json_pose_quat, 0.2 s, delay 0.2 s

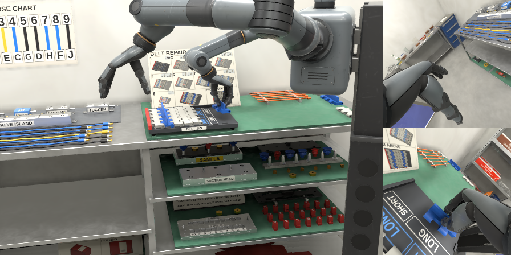R 463 -245 103, -1 -2 -100, -73 -69 2, 1, tips 17 36 123, 24 54 125, 6 52 124, -13 49 121. L 542 404 303, 0 0 -100, -92 -39 0, 96, tips 17 13 122, 29 -106 123, 6 -107 125, -18 -107 121. Base. Camera -86 1515 598, 35 -89 -31, -93 -35 -3
{"right": {"position": [0.463, -0.245, 0.103], "rotation": [0.010, 0.918, -0.396, 0.001], "gripper": 0.001, "thumb": [0.017, 0.036, 0.123], "index": [0.024, 0.054, 0.125], "middle": [0.006, 0.052, 0.124], "ring": [-0.013, 0.049, 0.121]}, "left": {"position": [0.542, 0.404, 0.303], "rotation": [0.001, -0.833, 0.553, -0.001], "gripper": 0.096, "thumb": [0.017, 0.013, 0.122], "index": [0.029, -0.106, 0.123], "middle": [0.006, -0.107, 0.125], "ring": [-0.018, -0.107, 0.121]}, "base": [0.000, 0.000, 0.000]}

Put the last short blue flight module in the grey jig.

{"right": {"position": [0.480, -0.203, 0.096], "rotation": [0.006, 0.902, -0.432, -0.002], "gripper": 0.000, "thumb": [0.019, 0.053, 0.117], "index": [0.023, 0.044, 0.120], "middle": [0.006, 0.046, 0.122], "ring": [-0.013, 0.047, 0.119]}, "left": {"position": [0.542, 0.403, 0.302]}}
